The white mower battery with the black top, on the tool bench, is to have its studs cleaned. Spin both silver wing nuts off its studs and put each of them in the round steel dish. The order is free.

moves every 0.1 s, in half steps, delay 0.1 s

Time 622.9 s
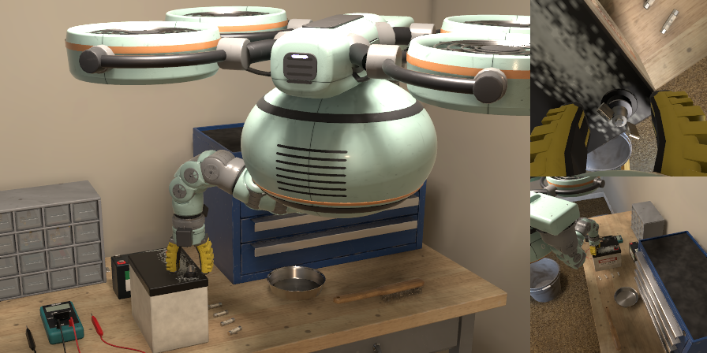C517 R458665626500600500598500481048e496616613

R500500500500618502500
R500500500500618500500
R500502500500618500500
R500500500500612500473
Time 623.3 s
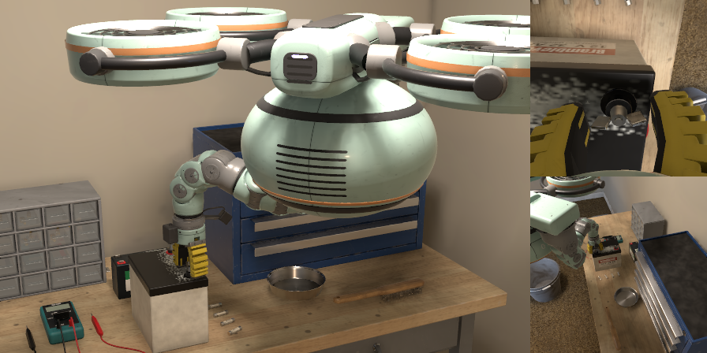C517 R458665626500600500548500413048e496616613

R500500500500584500500
R500500500500550500460
R500500500500522500460
R500500500500506500460
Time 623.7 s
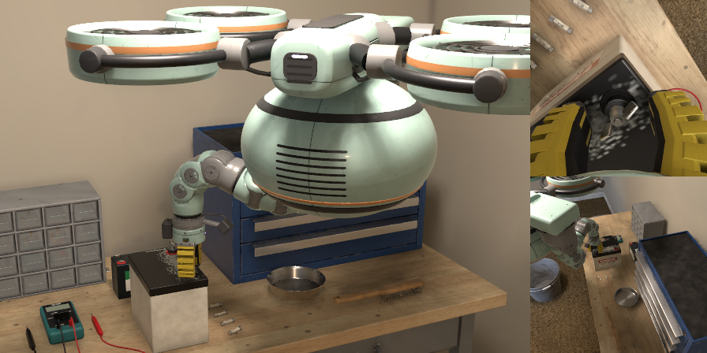C517 R458665626500600500488500401043e496616613

R500500500500500500465
hold
hold
hold
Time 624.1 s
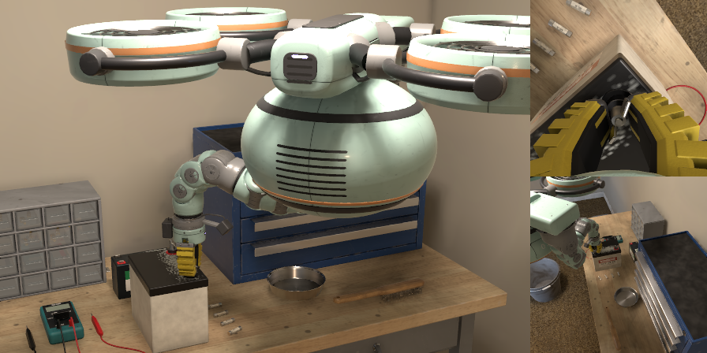C517 R458665626500600500485500401011e496616613

hold
R500500500500492500500
R500502500500452500500
R500502500500408500500
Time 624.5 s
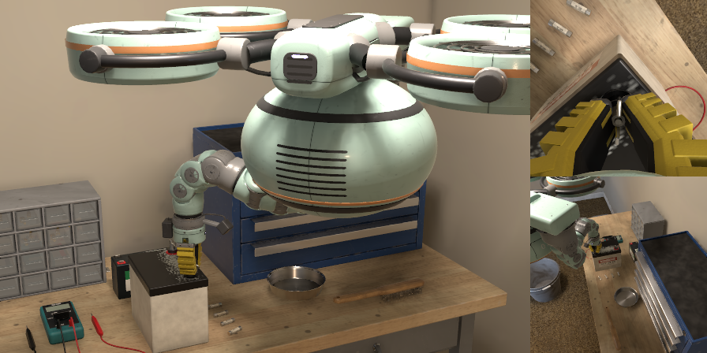C517 R458665626500600500488500401006e496616613

R500502500500386500500
R500502500500382500500
R500502500500382500500
R500502500498380500500
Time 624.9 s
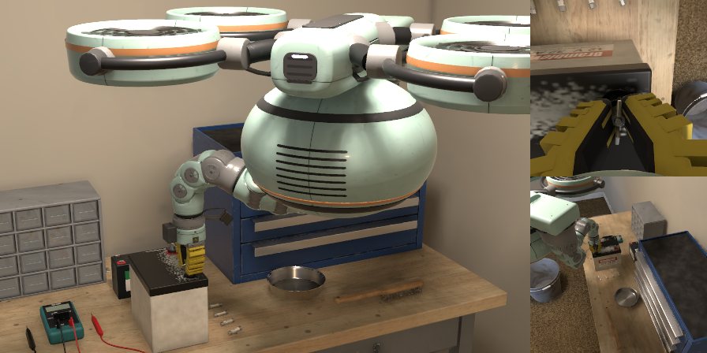C517 R458665626500600500558500419005e496616613

R498502500498380500500
R498502500500380500500
R498502500500380500500
R498502500500380500500
